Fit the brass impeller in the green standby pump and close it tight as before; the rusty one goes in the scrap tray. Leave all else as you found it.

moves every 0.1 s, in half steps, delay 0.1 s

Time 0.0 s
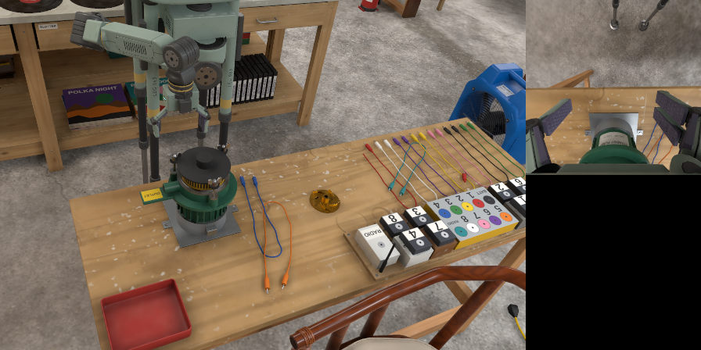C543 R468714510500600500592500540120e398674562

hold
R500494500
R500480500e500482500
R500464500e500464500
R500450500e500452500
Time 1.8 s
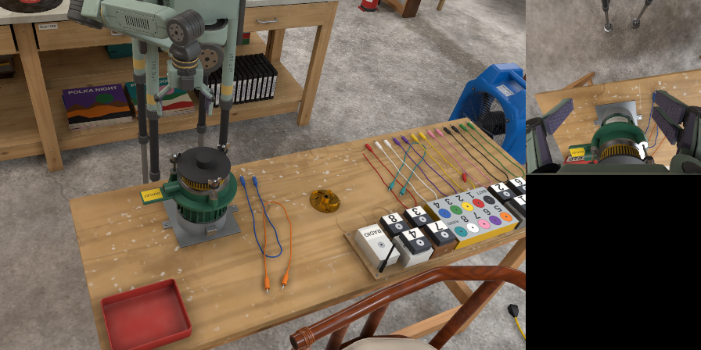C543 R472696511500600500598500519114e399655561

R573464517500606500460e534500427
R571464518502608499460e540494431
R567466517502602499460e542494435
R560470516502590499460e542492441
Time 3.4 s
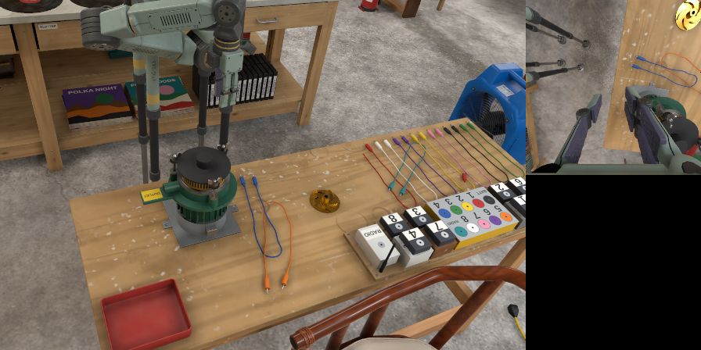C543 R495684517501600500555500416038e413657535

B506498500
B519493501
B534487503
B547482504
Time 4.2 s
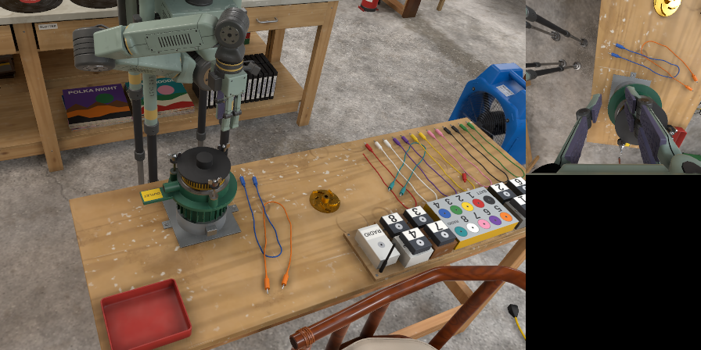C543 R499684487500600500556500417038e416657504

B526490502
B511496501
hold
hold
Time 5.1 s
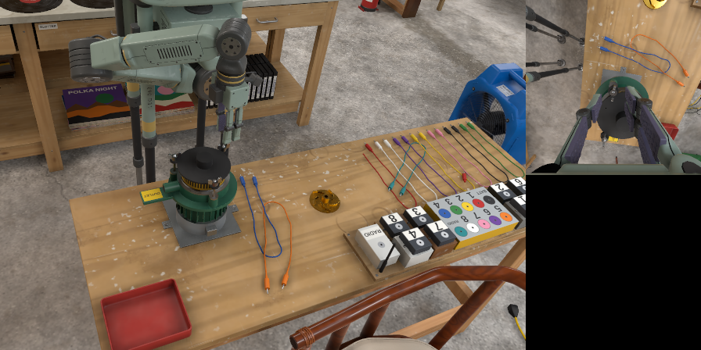C543 R500684480500600500556500417038e417657497

R497526497501498502500
R497534497
R500534500
R500536500
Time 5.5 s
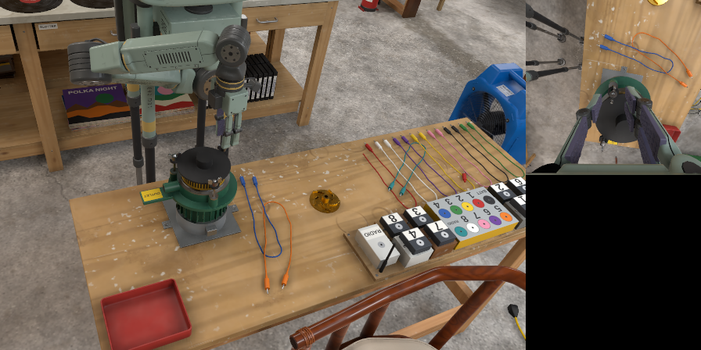C543 R499688480500600500557500418038e416659496

R500532500499500498472
R500522500
hold
R500502500
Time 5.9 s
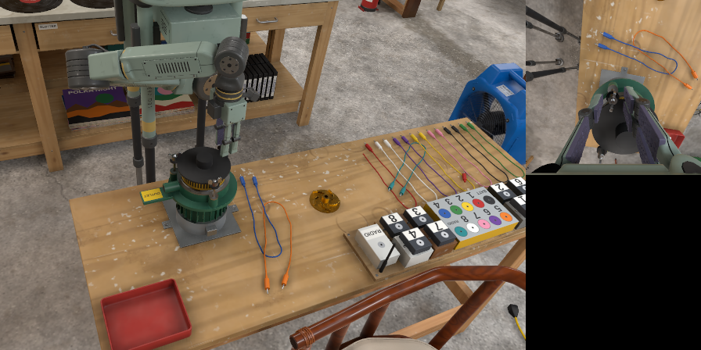C543 R499695480500600500557500418026e415662496

hold
hold
hold
hold
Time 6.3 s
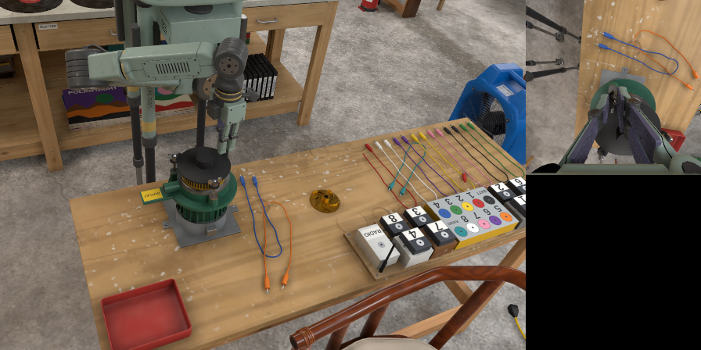C543 R499695480500600500557500418012e415663496

R501500497500500500497
R501500497500500500497
R501500497500500500497
R501500497500500500497
R501500497500500500497
R501500497500502500497
R501500497498502501497
R501500497497500499497
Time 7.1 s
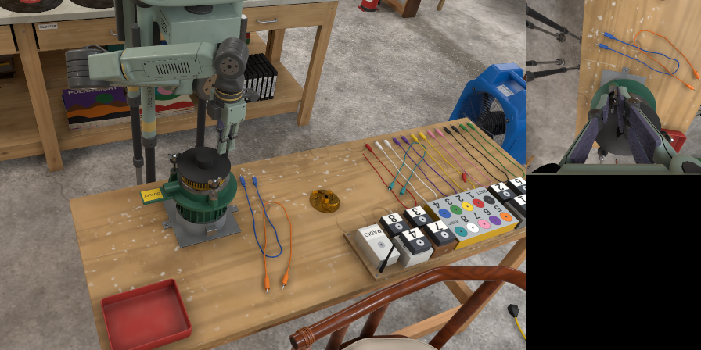C543 R499695480500600501557501418012e415662496

R501500497499500498497
R501500497500500500497
R501500497500492500497e500492504
R501500497500452500497e497490508
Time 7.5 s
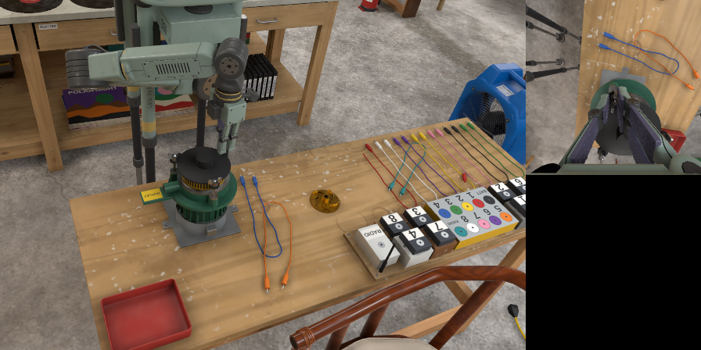C543 R499695480500600500557501418012e415662496

R501500497499406498497e501498502
R502500499497380499500e500500500
R502500499497382499525e500494504
R502500499499420498500e498492507
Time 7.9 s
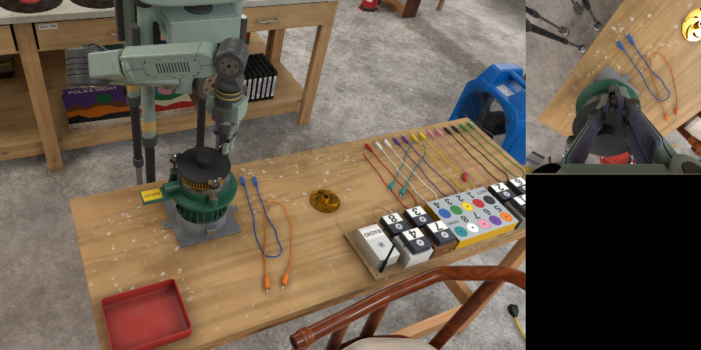C543 R499695480500600500598500478013e414661497

hold
R500500500500494500500
R500500500
hold
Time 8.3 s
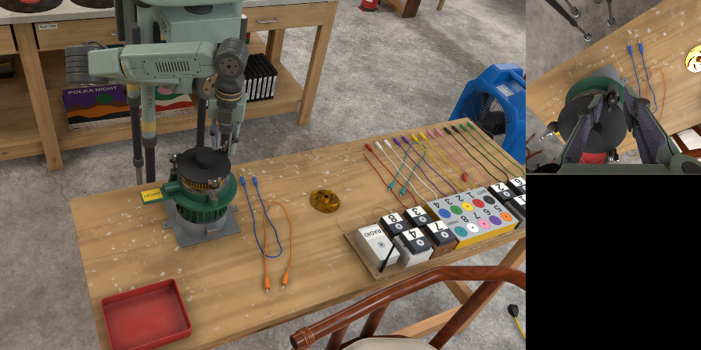C543 R499695480500600500600500492037e414661497

R502498495
R510498477500498500500
R524498461500494500500
R541498467500492500500
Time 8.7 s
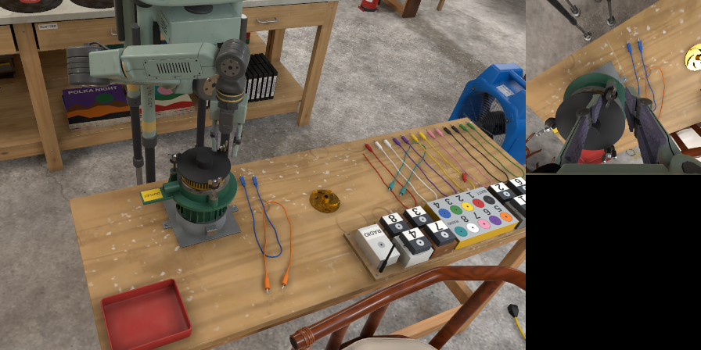C543 R501695476500600500600500494038e417660494

R551498489500494500500
R548500518500494500500
R533500541497494499500
R510500554497492499500e499488509
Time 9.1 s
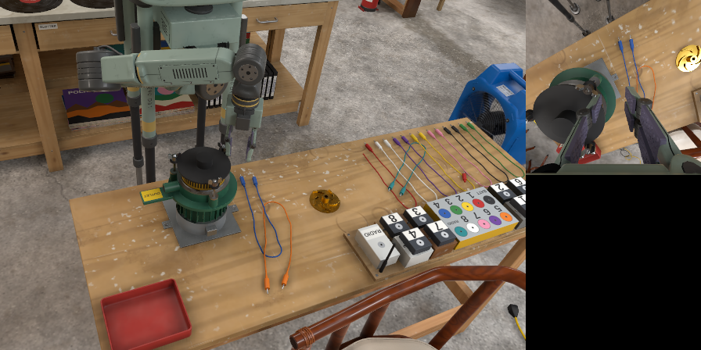C543 R510695476499600501600501498038e423658490

R491498555500492500500
R467498538502494499500
R452500514502494499500
R450500487502494499500e464528522
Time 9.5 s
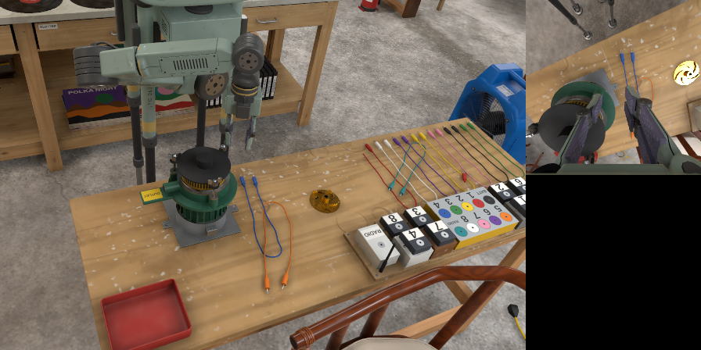C543 R505694485500600500600500504037e419659493

R465502464500494500500e476508522
R487500449501494502500e495484515
R509500445500494500500e514480497
R533500464500492500500
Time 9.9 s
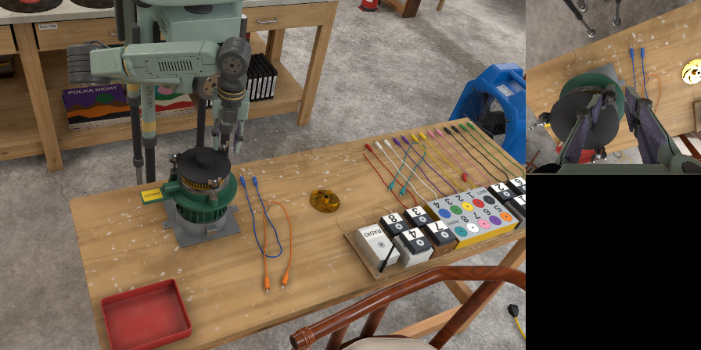C543 R501694477500600501600500508038e417659496

R549500488498492501500
R549500516498492501500
R538500537497494499500
R514498553499494498500
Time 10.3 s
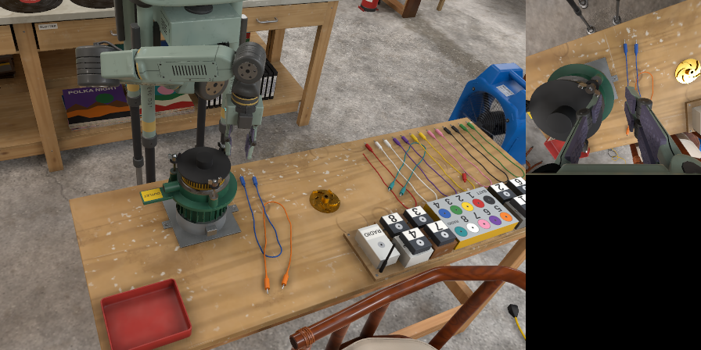C543 R510695479500600500599500514038e423656491

R491498555500494500500
R467500538500494500500
R452500514502494499500e458524529
R450500487502494499500e462528525
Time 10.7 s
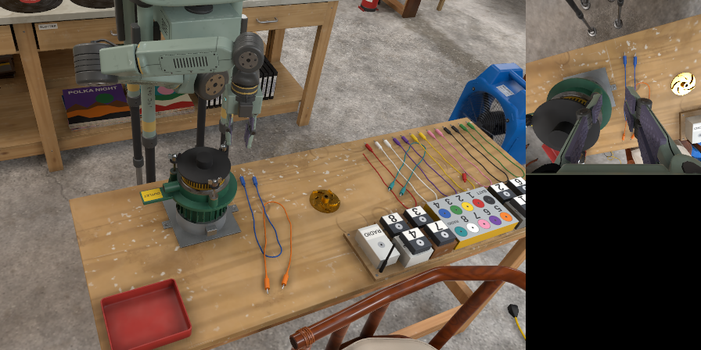C543 R505694486500600499598500518037e418658494

R459500466500492500500
R483500451500492500500
R508500443500494500500
R534502459501494502500
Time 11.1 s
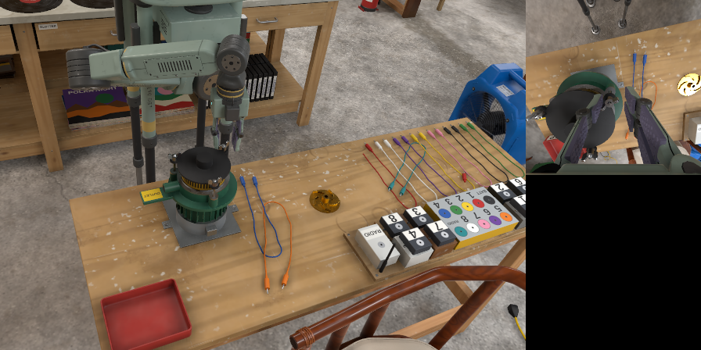C543 R500694480501600500597499523037e415662496

R549500488499494503500
R551498515498492501500
R541498534499492498500
R515500550499494498500e501488504
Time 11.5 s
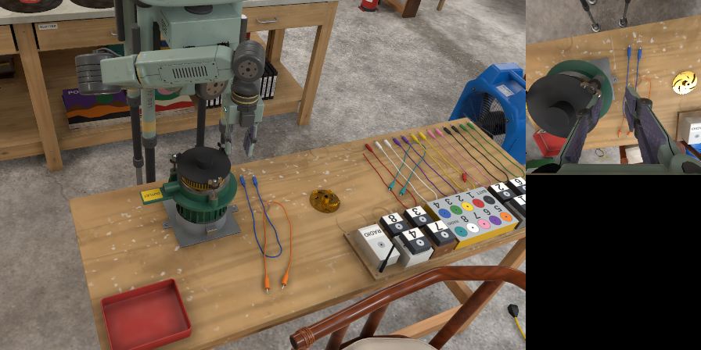C543 R510694479500600500596500528038e424659488

R489500556499494498500e484494519
R466500541500494500500
R453500516500494500500
R450500487502494499500e460516535
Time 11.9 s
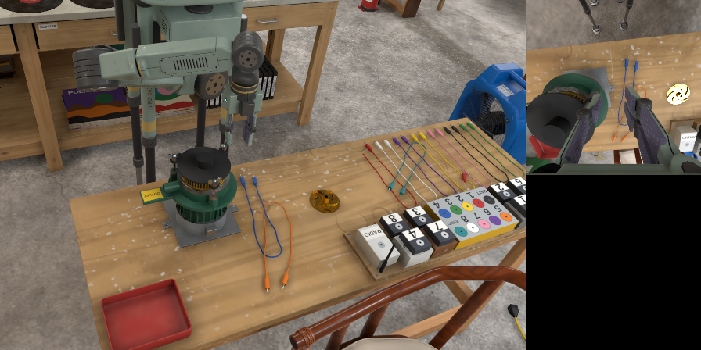C543 R506694487500600499595500532037e421659491

R458500469502494499500e467500538
R482500453501494502500e490494514
R508500448499492503500e514494486
R534500459498492501500
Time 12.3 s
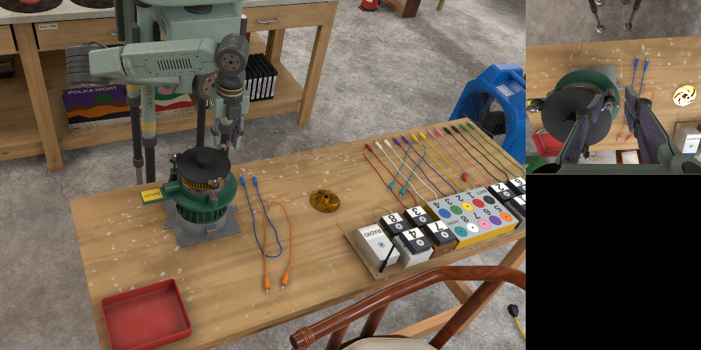C543 R501694480500600500593500537037e416661495

R547500482498494501500
R549498511500494500500
R542498531499492498500
R519498549499492498500
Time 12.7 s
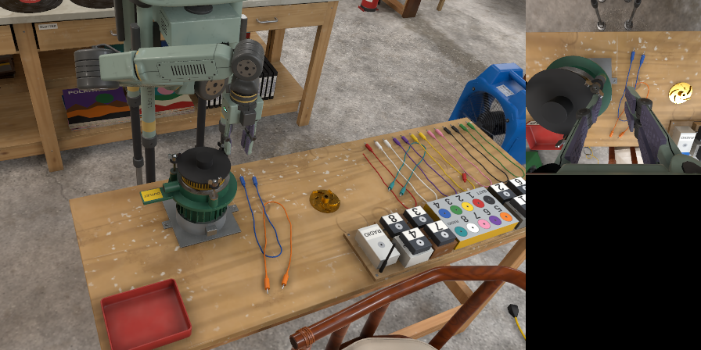C543 R510694480500600500591500542038e423657490

R490500553499492498500
R464500541500494500500
R452500520500494500500e459518533
R448500492503494501500e457510540
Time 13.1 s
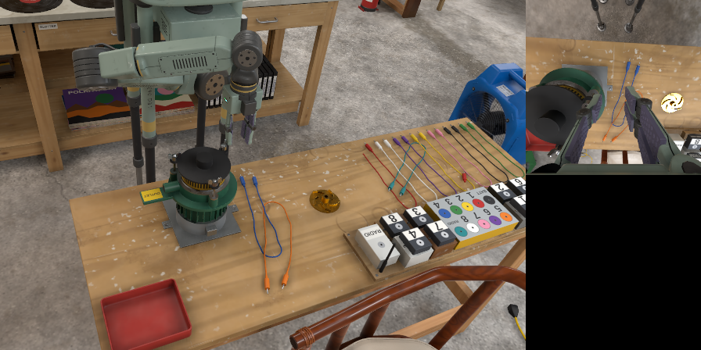C543 R505694488500600499589500546037e418660494

R457500471503494501500e466500539
R480500454501494502500e490494514
R505500451500502500500e510492494
R505500468500546500500e505476509
